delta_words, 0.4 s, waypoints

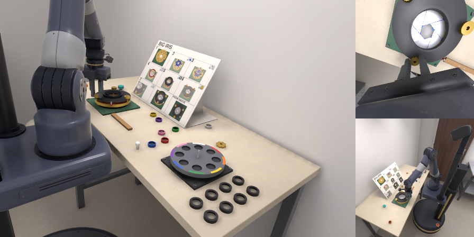R -308 408 1029, 1 100 0, 98 -1 -18, 23. Base. Camera 468, 4 43 90, 100 -9 0

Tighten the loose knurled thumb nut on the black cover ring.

R down 1 near 1 cw 55 close 23 B500500500
